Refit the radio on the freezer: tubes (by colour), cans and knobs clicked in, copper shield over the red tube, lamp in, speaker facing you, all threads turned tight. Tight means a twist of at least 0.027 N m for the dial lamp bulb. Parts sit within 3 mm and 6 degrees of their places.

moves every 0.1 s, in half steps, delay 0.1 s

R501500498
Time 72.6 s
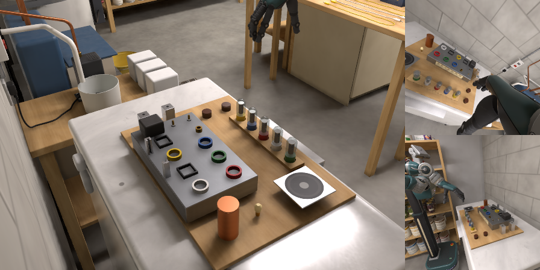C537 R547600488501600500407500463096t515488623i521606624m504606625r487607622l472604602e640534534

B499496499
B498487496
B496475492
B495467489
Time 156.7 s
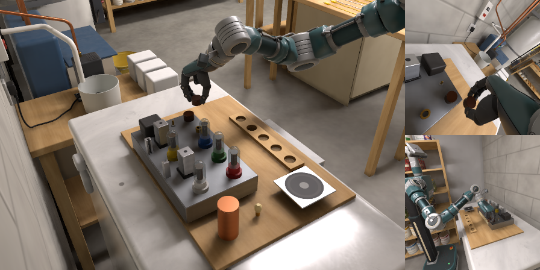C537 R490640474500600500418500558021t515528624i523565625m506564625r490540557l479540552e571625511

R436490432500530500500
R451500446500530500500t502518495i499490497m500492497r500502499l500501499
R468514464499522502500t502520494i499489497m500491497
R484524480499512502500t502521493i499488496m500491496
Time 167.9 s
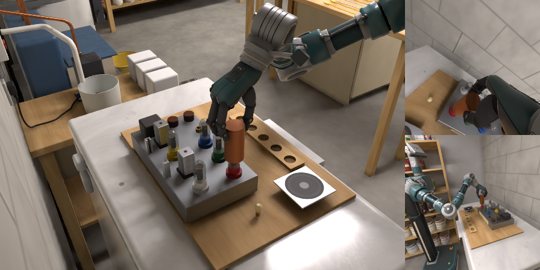C537 R513621410502600496414499450037t515520624i524572625m506572625r490543555l478542550e559620488

R503526499
hold
hold
hold
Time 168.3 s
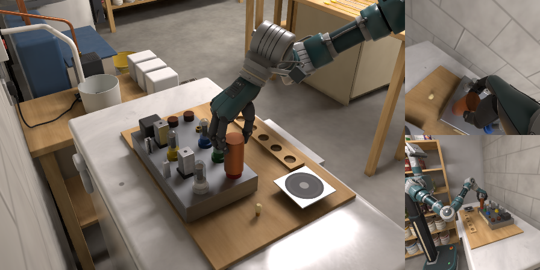C537 R513630410502600496414499450037t515520624i524572625m506572625r490543555l478542550e562624490

R503500499
R503502499
R503506499
R503508499
R504510499
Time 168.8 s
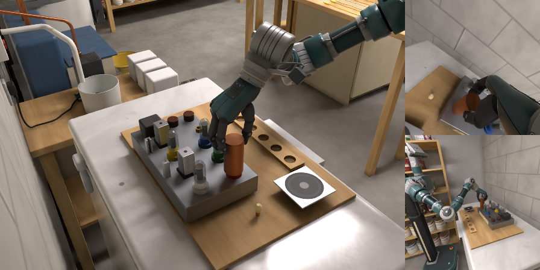C537 R513631410501600496414499450037t515520624i524572625m506572625r490543555l478542550e562624490

R504512499
R503512499
R503512499
R503510499
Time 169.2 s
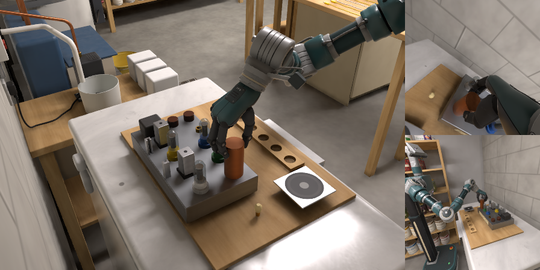C537 R513633410501600496414499450037t515520624i524572625m506572625r490543555l478542550e563625490

R504510499
R504508499
R503498499
hold
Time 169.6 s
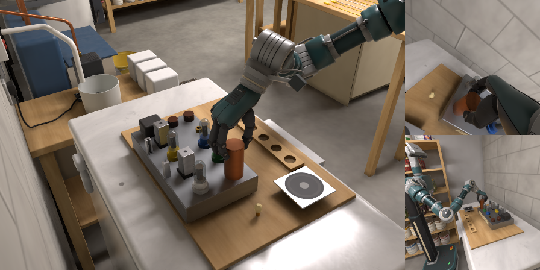C537 R513634410501600496414499450037t515521624i524572625m506572625r490543555l478542550e563626491

hold
hold
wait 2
R503498499t502515497i499492498m500493498
R503496499t500505499i500497499m500498499
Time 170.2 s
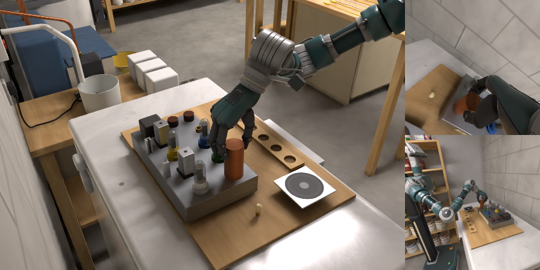C537 R513634410501600496414499450037t515520624i524572625m506572625r490543555l478542550e563626491

R503494499t500499500i500501500m500501500
Rt500499500i500501500m500501500
Rt500499500i500502500m500502500
R503492499t500498500i500502500m500502500
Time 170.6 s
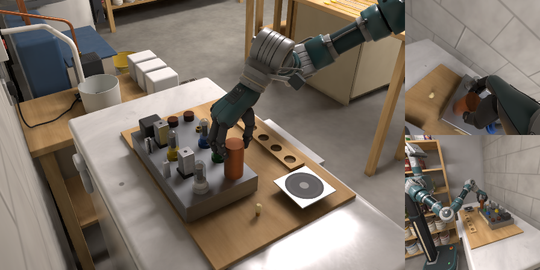C537 R513634410502600496414499450041t515518624i524574625m506573625r490543555l478542550e563625490

R503476499t500495500i500506500m500506500r500499501l500499501
R506460496502500501500t500492500i500508500m500509500r500499502l501497503
R515448482504500501500r500498506l500499504
R524448466505502504500r500499504l500499503
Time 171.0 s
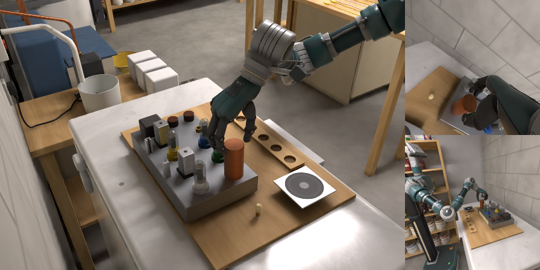C537 R513628410501600497414500450054t515512624i524581625m506581626r490542557l478540552e561624489

R527462456505502504500t500499500r500498506l500500506
R527480456r500499505
R518494472
hold
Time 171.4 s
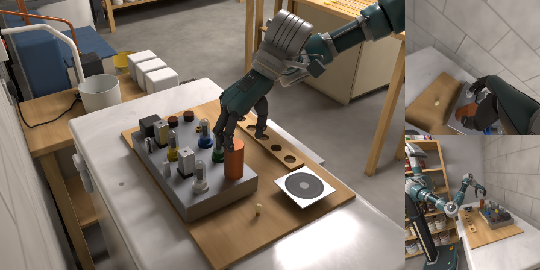C537 R518622402500600500413499450058t515510624i524583625m506583625r490540564l478539559e558620481

Rr500500501
hold
hold
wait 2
R506500496
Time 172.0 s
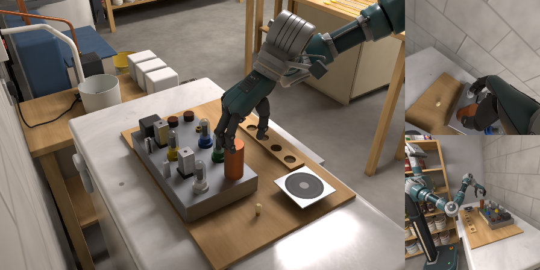C537 R518622401500600500413499450058t515510624i524583625m506583625r490540566l478539559e558620480

hold
hold
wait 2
Rt500498501i499504501m500495498
Rt500491501i496511501m499481489
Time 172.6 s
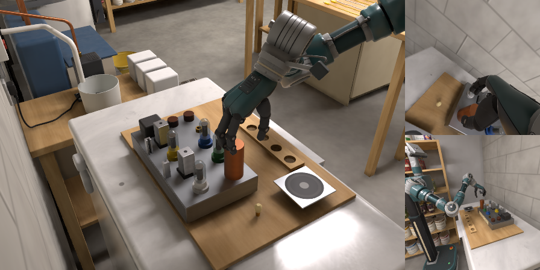C537 R519622401500600500413499450058t515510624i524583625m506583625r490540566l478539559e558620480

Rt500483500i493518500m499464468
Rt500481498i493517497m500468460
Ri495511497m501482463
Rm501495480
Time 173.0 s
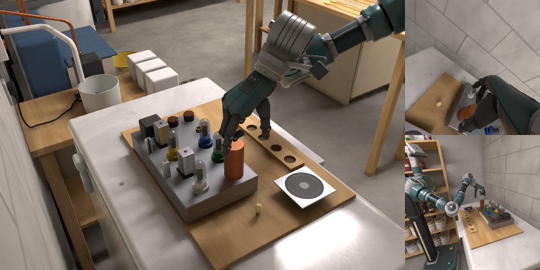C537 R519622401500600500413499450066t515494625i518601625m505548595r490540566l478539559e558620480

hold
Rm500500497
hold
hold
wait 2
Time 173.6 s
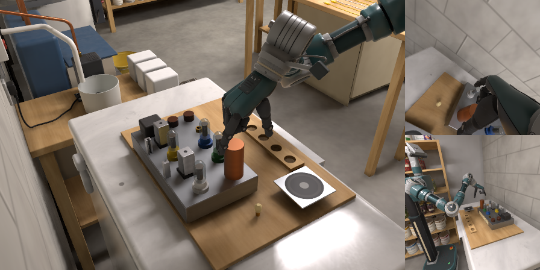C537 R518622401500600500413499450071t515488623i515605623m506543574r490540566l478539559e558620480

R509516486t500502501i499492502
R518538470t500507501i499486502
R527568458t500512501i500483501
R530586455502498501500t500513501i500487500
R527596456i500489500
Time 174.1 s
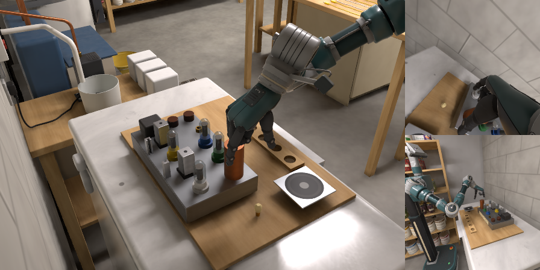C537 R521629396500600500413500450059t515494624i515592625m506543574r490540566l478539559e560623478

R523590463i500487500
R516572476t500503498i500488500
R510550489t500508499i500489500
R504526495t500510500i500495500
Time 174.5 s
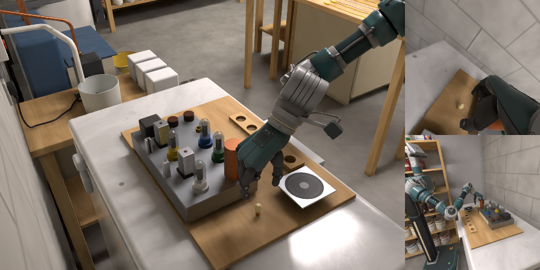C537 R525647389500600501414500449041t515504625i515576625m506543574r490540566l478539559e566631476

R503510499t500511500i500496500
R503500499500500500500t500511500
Rt500511500
Rt500502499i500495499
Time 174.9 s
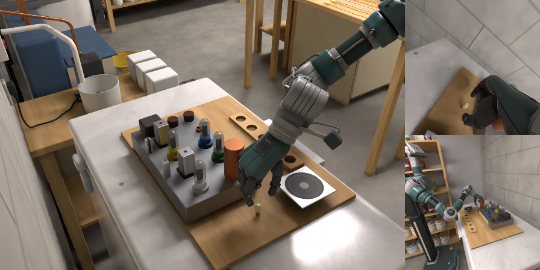C537 R526650389500600500414500450025t515517624i515571625m506543574r490540566l478539559e567633476

Rt500506499i501489498m500500498r500500498l501500499
R503502499t500502500i500500501m500500501r500500501l501500501
R502516501t500506500i500498500m500501500r499500500l501500500
R502532501t500500501i499501501m500500501r500500501l500500501
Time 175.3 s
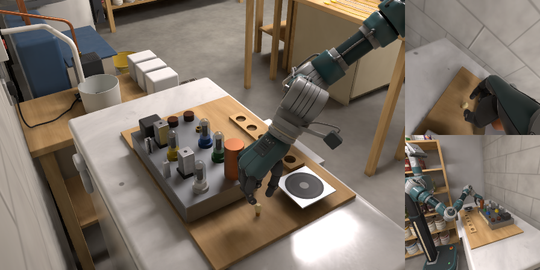C537 R526650389500600500414500450015t515524624i516564625m506543573r491540565l479539559e567633476

R501538503t500504500i500495500e507508511
R502532501t500504500m500500501
R502518501t500505500i501494500
R503506497t500504500i501494500
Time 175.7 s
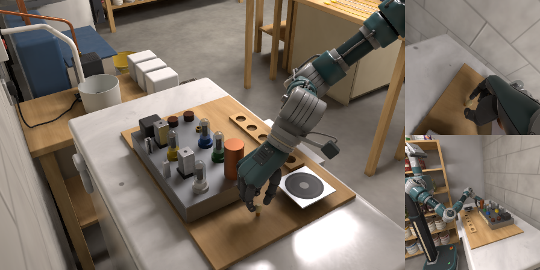C537 R525656389500600501414500450012t515526624i515563626m506543574r490540566l479539560e569634478

Rt500504500i501495500
Rt500502500i500499500
Rt500504499i500495498m500500499l500500499
R503500499t501508498i501491497m500500497r500500497l500500497
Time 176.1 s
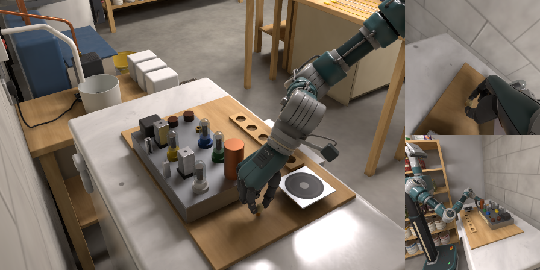C537 R525658389500600500414500450006t515530625i516559626m506544574r491540566l479539560e569635478

Ri501491497
Rt501509497i502491497m500500497r500500497l501500497
Rm500500497r500500497l501501498
Rm500500497l501501498
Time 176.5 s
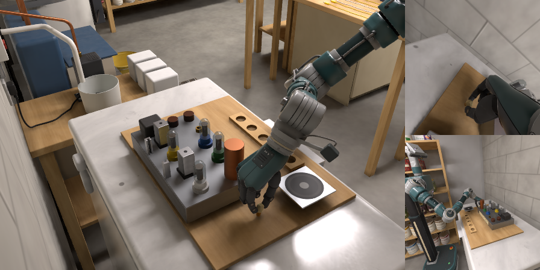C537 R525658389500600500414500450005t515531624i516558625m506544571r491540563l479539557e569635478

Ri501491497m500500497r499500497l500500498
R502486501
R502462501m500500497r500500497l500500498
R499430504
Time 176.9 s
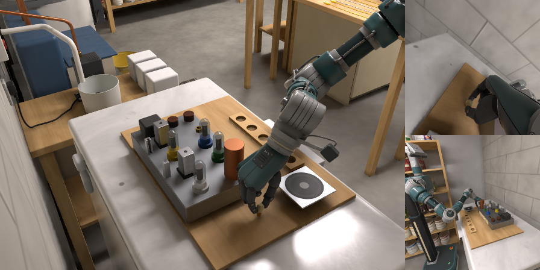C537 R525657389500600500414500450005t515531624i516557625m506544568r490540560l479540554e569635478

R497404508
R492390516m500500497r500501498l500501498
R489388526
R482396542
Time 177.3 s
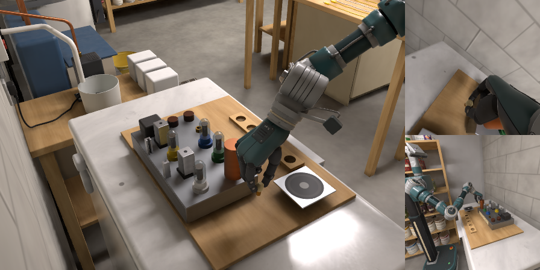C537 R525643390500600500414500450005t515531624i516557625m506544566r491540558l479540553e564629476

R473406556m500501499r499502499l500501499e468450525
R464422570
R458440583
R454460594
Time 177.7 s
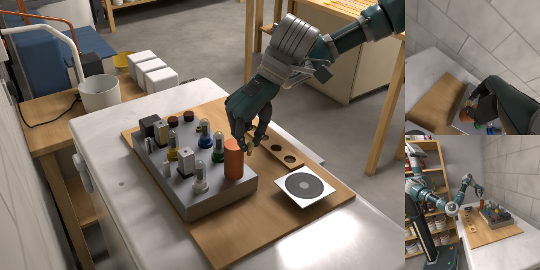C537 R519622402500600500414500450005t515531624i516557625m506545563r490542556l478542551e558619480

R450478599
R449494601
R448506599
R450516599
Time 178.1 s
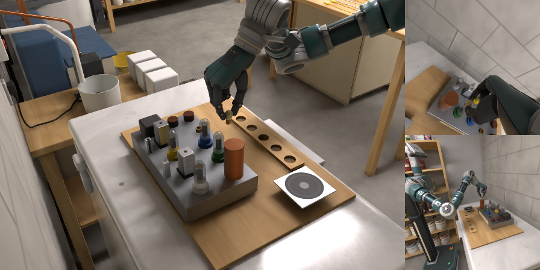C537 R509616421500600500414500450005t515531624i516557625m506545563r490542556l478542550e558616494

R451526597
R454540592
R457556585
R466572569
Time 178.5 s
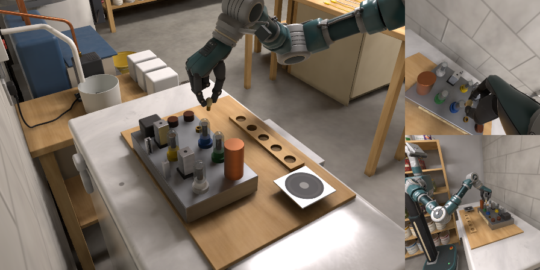C537 R500620439500600500414500450005t515531624i516557625m506545563r490542556l478542550e563617507

R475582549
R487574527
R496558511
R501534503
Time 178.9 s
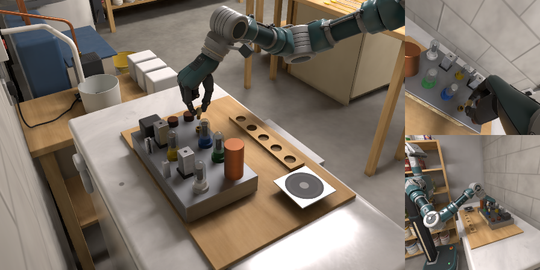C537 R493635451500600500414500450005t515531624i516557625m506545563r490542556l478542550e570621515

hold
hold
R503498497
hold
R503500499501500498500
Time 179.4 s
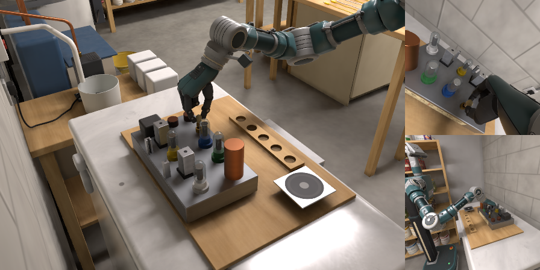C537 R492641452500600500414500450005t515531624i516557625m506545563r490542556l478542550e571623515

R500502500501500492500
R500504500502500488500
R501506498501500490500
R503508499
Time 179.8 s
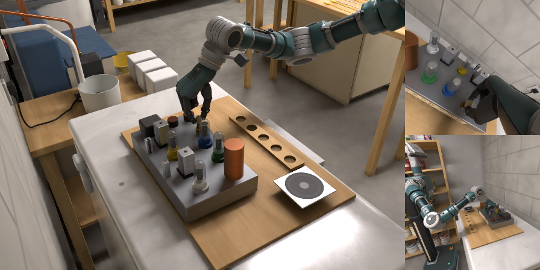C537 R492642452506600500414505450005t515531624i516557625m506545563r490542556l478542550e570622514

R504508499
R504508501
R503508499
R503508499
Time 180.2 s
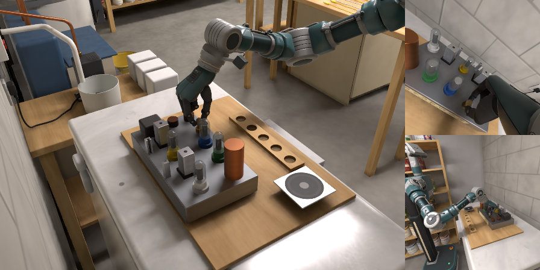C537 R492644453507600500414506450005t515531624i516558625m506545563r490542556l478542550e570622513

R503508499
R503498499
hold
hold
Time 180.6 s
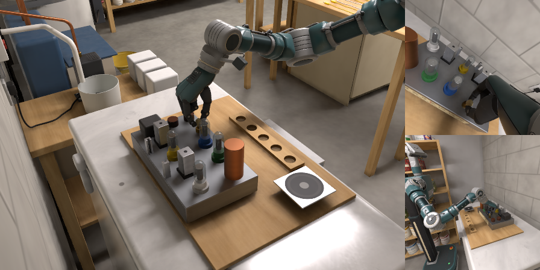C537 R492644453506600500414506450005t515532624i516558625m506545563r490542556l478542550e570622513

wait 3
Rt501506498i501494498m500500501r500500501l500500501
Rt500497500i500503500m500500502r500499502
Rt499495500i501505500m500500503l500499502
Rt495497500i504503500r500499502
Rt491501500i509500500m500500502r500500502l501499502
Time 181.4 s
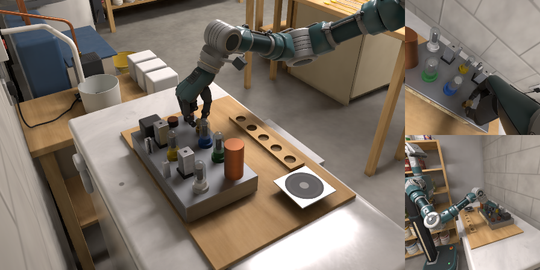C537 R492644453507600500414506450009t515529624i516560625m506545565r490542557l478542552e570622513

Rt489505500i511495500m500500502r500500502
R503498499t491507500i508494500r500500502
Rt497507500i502493499m500500502l500500501
Rt504509499i496491498
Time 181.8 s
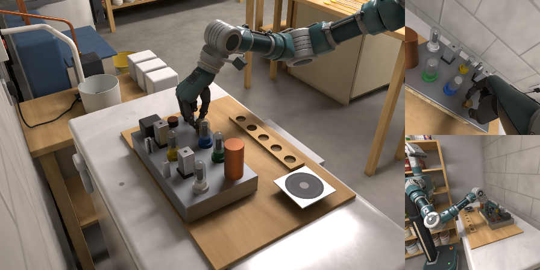C537 R492644453507600501414506450005t503532624i528557626m506545567r490541560l478541554e570622513

Rt508509499i494490497r500500501
Rt509505499i496493498
Ri496494498l501500501
Rt508505499
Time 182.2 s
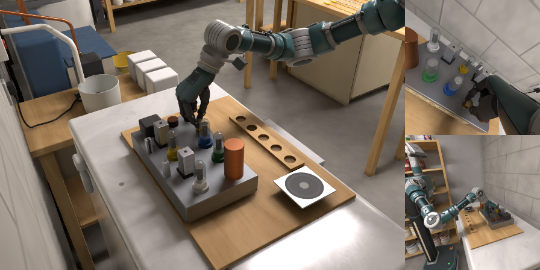C537 R492644452507600500414506450000t505537624i525553625m506545569r490541561l478541554e570622513

Rt508505499i496493497m500500501
Rt509506498i496493497
Rt509507497i495493496
Rt509508497
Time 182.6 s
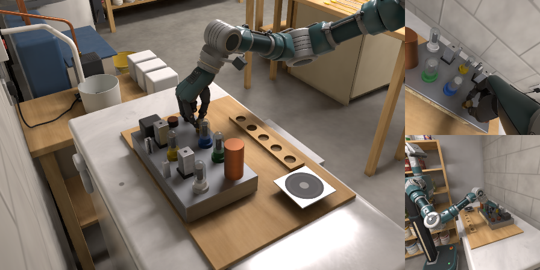C537 R492644452507600500414506450002t508534624i522555626m506545569r490541561l479541555e570622513

Rt508509497i497491497r500500501
Rt507510497i499491497
Rt503499500i498501500
Rt502496500i499503500
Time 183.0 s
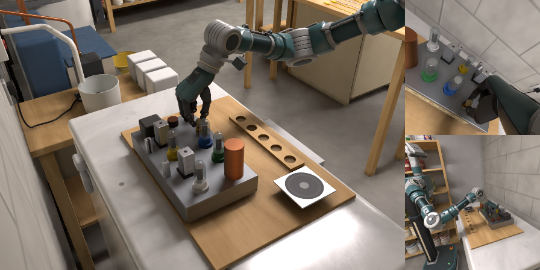C537 R492644453506600500414506450005t514532624i516557626m506545570r490541562l479541555e570622514

Rt501495500i499505500
Rt498497500i502503500
Rt492500500i507501500
Rt488504500i511497500
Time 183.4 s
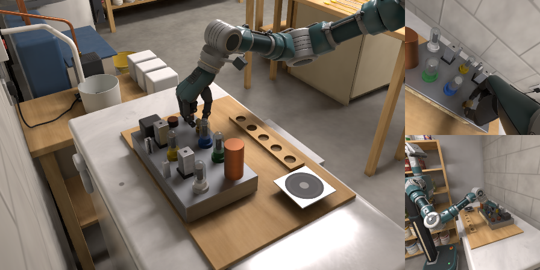C537 R492644453507600500414506450010t516528624i515561626m506545570r490541562l479541555e570622513

Rt488506500i511494500
Rt494507499i505493499
Rt502508499i499492498
Rt508510499i495490497
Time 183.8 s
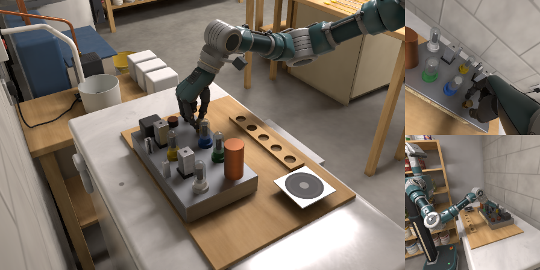C537 R492644453507600501414506450003t502532624i528556626m506545570r490541562l479541555e570622513

Rt508509499i495490498
Rt508505499i496493498
hold
Rt509505499i496494497
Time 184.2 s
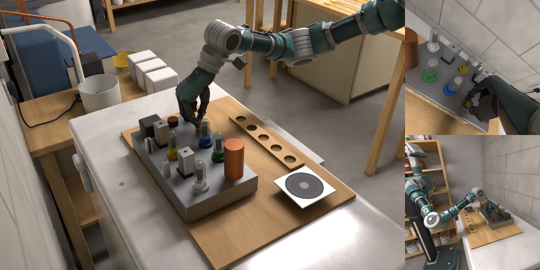C537 R492644452507600500414506450000t505537624i526553626m506545570r490541562l479541555e570622513

Rt509506498i495494496
Rt509506498
Rt509507497i495493496
Rt509509497i496492497
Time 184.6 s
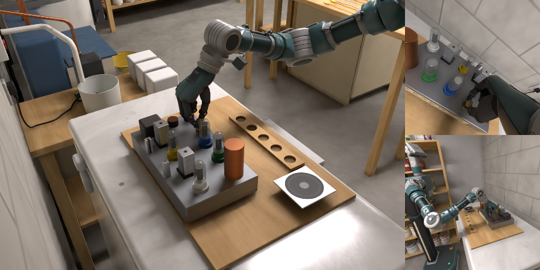C537 R492644453507600500414506450003t509533624i521556625m506545570r490541562l479541555e570622513

hold
Rt506510497
Rt502498500i499502500
Rt501495500i499505500
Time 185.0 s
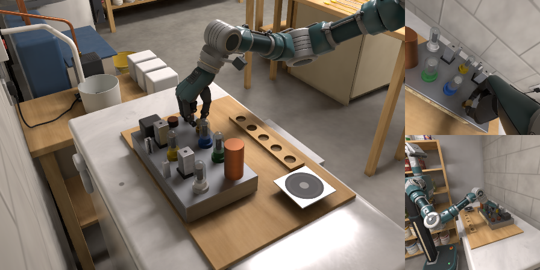C537 R492644453507600500414506450005t515532624i516558625m506545570r490541562l479541555e570622514

Rt499495500i500504500
Rt494498500i505502500
R503500499t489502500i510498500
Rt488506500i512495500
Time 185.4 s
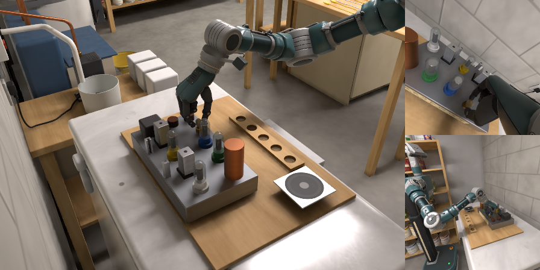C537 R492644452507600500414506450011t514527624i517562625m506545570r490541562l479541555e570622513

Rt492507500i508493500
Rt499508499i501493499
Rt506509499i496491498
Rt508510498i494490497
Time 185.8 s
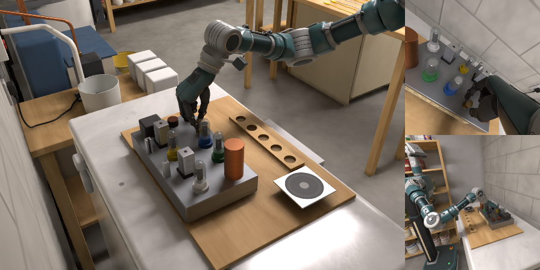C537 R492644452507600501414506450001t503534624i528555625m506545570r490541562l479541555e570623513

Rt508505500i496493498
Ri496494498
Rt508505499i496494497
Rt509505498i496494497
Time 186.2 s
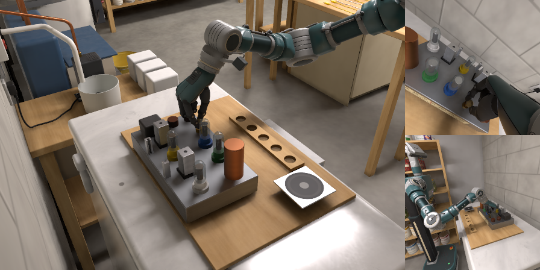C537 R492644452507600500414506450000t506536624i525553626m506545570r490541562l479541555e570623513

Rt510506498i496493497
Rt510507497i496493496
Ri496492496
Rt508509497i497491497
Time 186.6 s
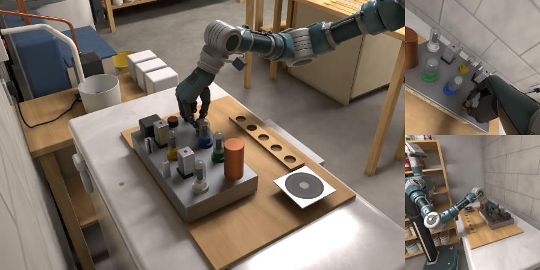C537 R492644452507600500414506450003t510532624i520556626m506545570r490541562l479541555e570623513

hold
Rt503499500i499501500
Rt501496500i499504500
Rt500496500i499505500
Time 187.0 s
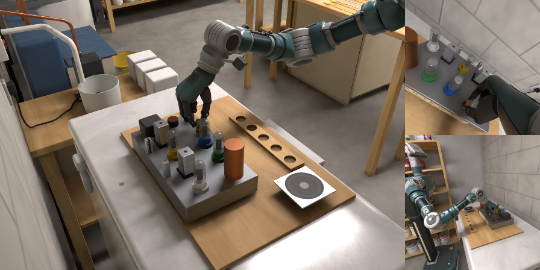C537 R492644453506600500414506450006t516531624i516558626m506545570r490541562l479541555e570623514

Rt496497500i503503500
Rt491500500i508500500
Rt488504500i512496500
Rt489506500i510494500
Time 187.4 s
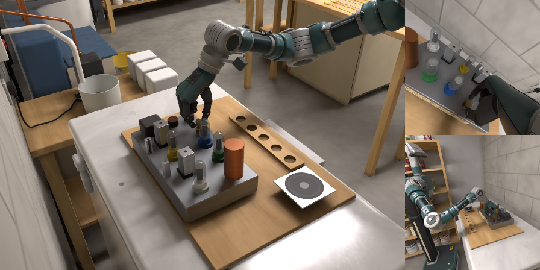C537 R492644452507600501414506450011t512527624i519562626m506545570r490541562l479541555e570623513

Rt496508499i504493499
Rt503509499i498491498
Rt508510499i494490497
Rt509506500
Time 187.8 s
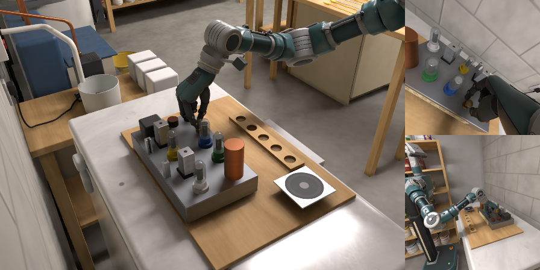C537 R492644452507600501414506450000t504535624i527554625m506545570r490541562l479541555e570623513

hold
Rt508505499i496494498
Rt508505498i496494497
Rt509506498i496493497
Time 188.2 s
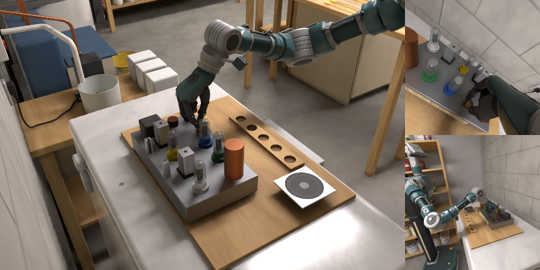C537 R492644452507600500414506450000t506535624i524554626m506545570r490541562l479541555e570622513

Rt509507497i496492496
Rt509508497i496492496
Rt508509497i496492497
Rt507510497
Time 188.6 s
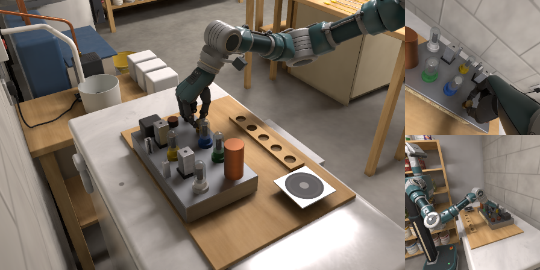C537 R492644452507600500414506450004t511532624i519557626m506545570r490541562l479541555e570623513

Rt503500500i498500500
Rt502497500i500503500
Rt501495500i499505500
Rt498497499i501503499
